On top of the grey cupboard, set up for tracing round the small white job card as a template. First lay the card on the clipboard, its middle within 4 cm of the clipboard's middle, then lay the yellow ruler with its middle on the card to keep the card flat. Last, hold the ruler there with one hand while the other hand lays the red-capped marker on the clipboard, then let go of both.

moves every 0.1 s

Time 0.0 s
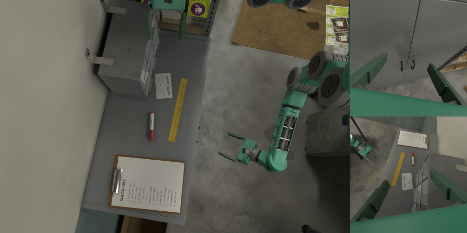C579 R497679358494569428406472482104e585678412 L569781274422550538549510587104e641718336

L500500500500500500487
L498493501500502500500
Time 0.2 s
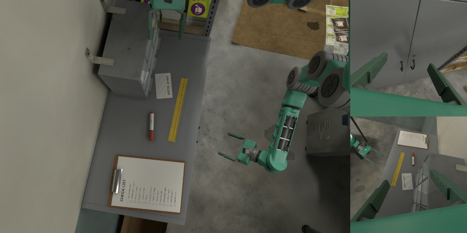C579 R496679358493569428406472482104e585678412 L569781274422550538549510587104e641718336

L495482504500505499500
L491470506500508499500
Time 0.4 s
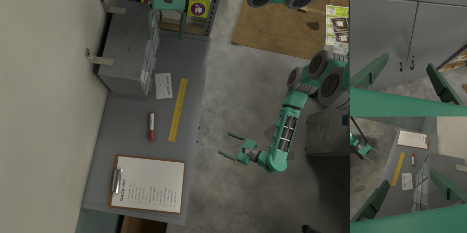C579 R497679358494569428406472482104e585678412 L568777275424551541552509585094e642718336

L488463509500510499500
L483457512500512499500
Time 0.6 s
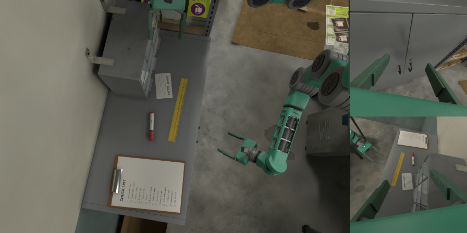C579 R497679358494569428406472482104e585678412 L565769277428552546558509581091e644718335

L479454515501514499500
L474454517501515499500
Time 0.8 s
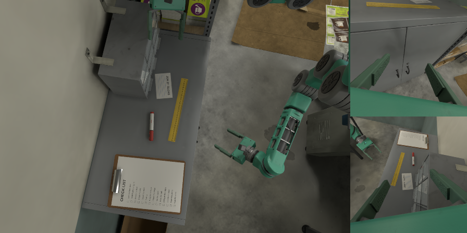C579 R497679358494569428406472482104e585678412 L561760280433552553566508575091e646717331

L470457518501514499500
L465462521500514498500
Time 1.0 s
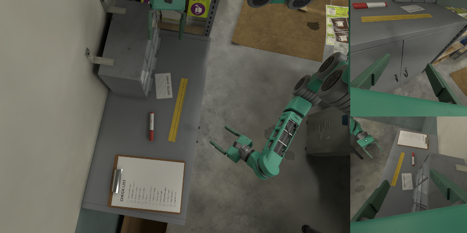C579 R497679358493569428406472482104e585678412 L556754282438553558571507570091e647718325

L461466523501514498500
L458472524501515499500
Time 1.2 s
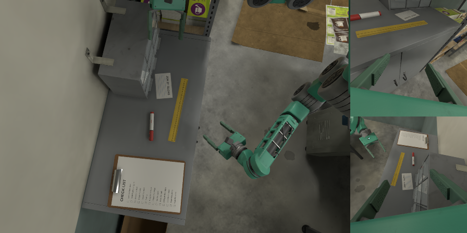C579 R497679358493569428406472482104e585678412 L547745288446553565579506561091e646719318

L457477525501515499500
L455482526500514499500
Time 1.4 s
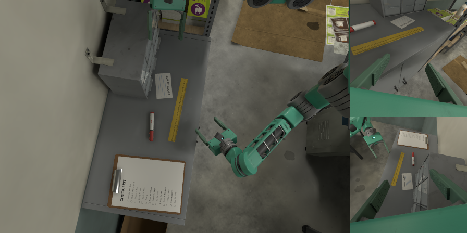C579 R497679358493569428406472482104e585678412 L540742292452553570584505554091e641720310

L454487525500514499500
L452492525500514499500
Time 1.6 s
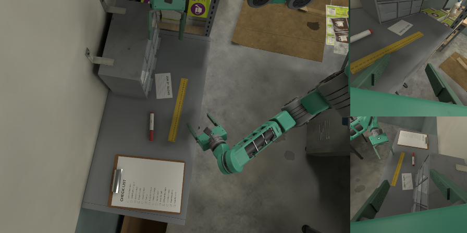C579 R497679358493569428406472482104e585678412 L529739298462554575590504543091e634720303

L452494525500514499500
Re500499500 L453497525500513499500e447497478
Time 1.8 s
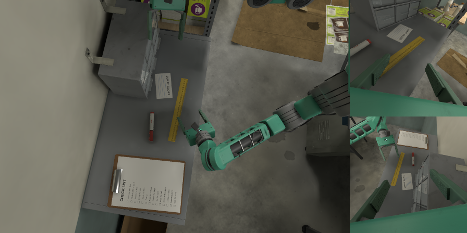C579 R496679358493569428406472482104e585678412 L519737303470554578594503534091e624720297

L453500525501514498500
L453501524501513498500
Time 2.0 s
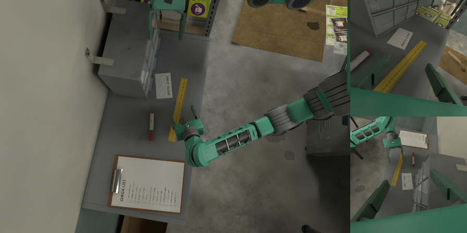C579 R497679358493569428406472482104e585678412 L510738309479554581597501525091e613719294

L456501522500512499500
L463503519500510499500
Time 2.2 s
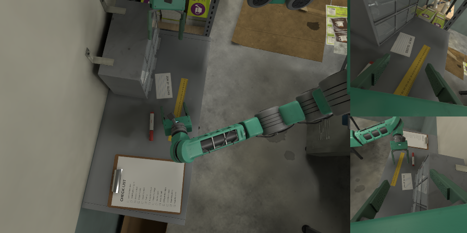C579 R496679358493569428406472482104e585678412 L504737312484554583598501519091e602715291

L469504515500509499500
L479502509500506500500
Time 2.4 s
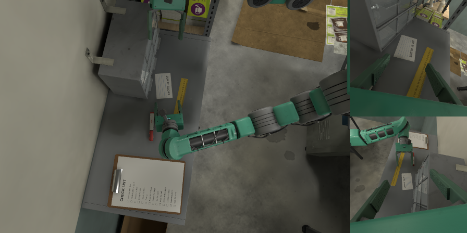C579 R496679358493569428406472482104e585678412 L496738316491554584599499511091e594712290

hold
L499502500
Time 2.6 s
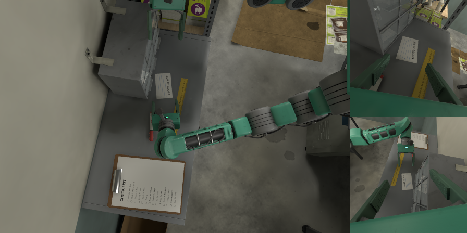C579 R496679358493569428406472482104e585678412 L495738316492554584600500509091e590710290

hold
hold
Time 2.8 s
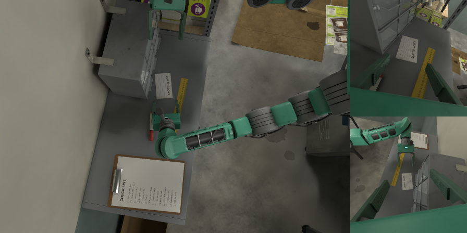C579 R497679358494569428406472482104e585678412 L495738316492554584600500510091e591710290

L498505509
L498512519
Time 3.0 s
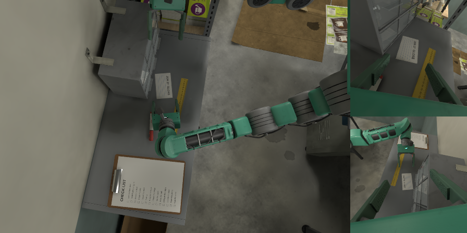C579 R496679358494569427406472482104e585678412 L494739318492554584600500510091e591711290

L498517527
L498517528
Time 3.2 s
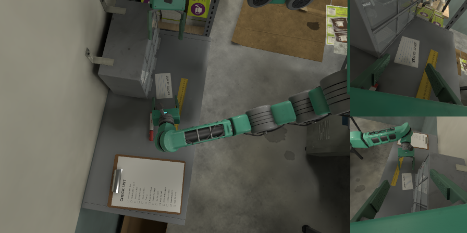C579 R497679358494569428406472482104e585678412 L494743324492554584600500510091e591712292

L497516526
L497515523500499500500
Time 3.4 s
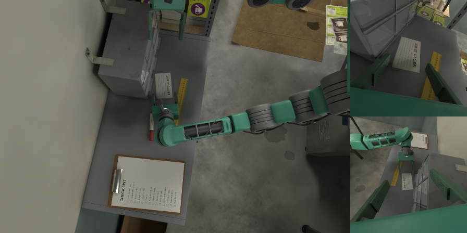C579 R497679358494569428406472482104e585678412 L493746329492554584600500510091e591713293

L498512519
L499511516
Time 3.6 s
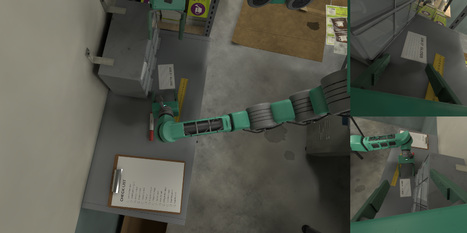C579 R497679358494569428406472482104e585678412 L493749332491554584599500510091e592714295

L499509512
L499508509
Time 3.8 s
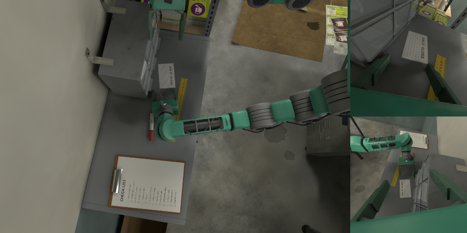C579 R497679358494569427406472482104e585678412 L493749334491554584599500510091e592714295

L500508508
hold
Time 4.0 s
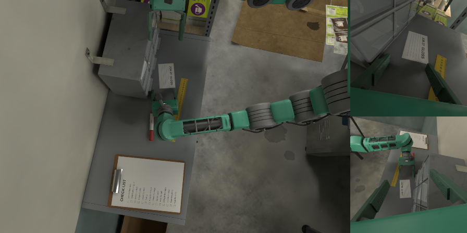C579 R496679357494568427406472482104e585678412 L492749334492554584599500510090e591714295

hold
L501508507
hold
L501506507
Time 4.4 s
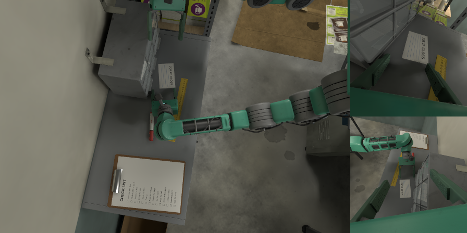C579 R496679358494568427406472482104e585678412 L492749334492554584599500510090e591714296

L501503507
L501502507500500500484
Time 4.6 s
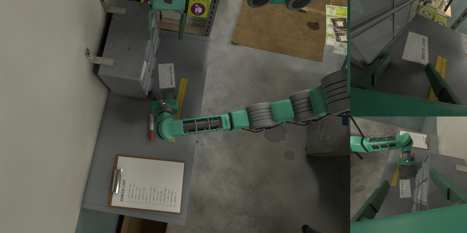C579 R496679358493569427406472482104e585678412 L492749334491554584599500510090e591714296

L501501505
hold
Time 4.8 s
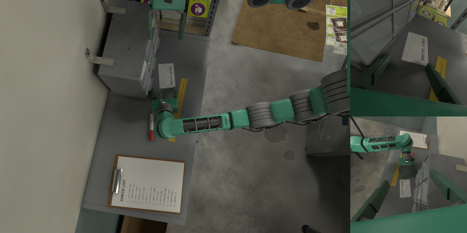C579 R496679358493569428406472482104e585678412 L492749335492554584599500510091e591714296

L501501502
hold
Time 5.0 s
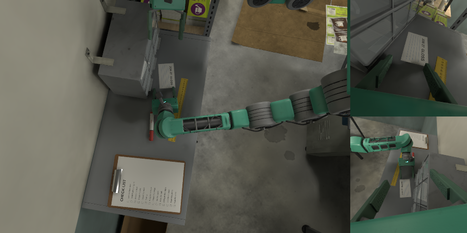C579 R496679358493569428406472482104e585678412 L493749336492554584599500510075e592714296

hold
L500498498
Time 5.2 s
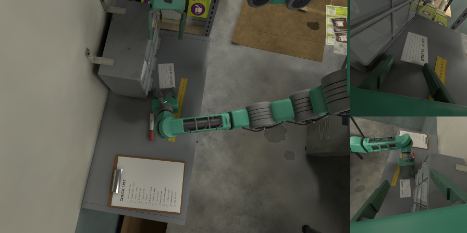C579 R496679358493569428406472482104e585678412 L493749336492554584599500510074e592714296

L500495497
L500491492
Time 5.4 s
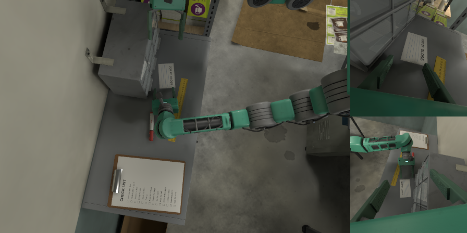C579 R496679358493569428406472482104e585678412 L493749335492554584599500510074e592714296

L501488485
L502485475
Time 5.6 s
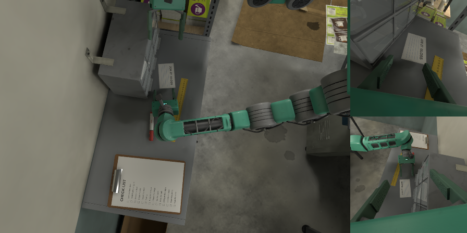C579 R496679358493569428406472482104e585678412 L493746332491554584599500510074e592713295

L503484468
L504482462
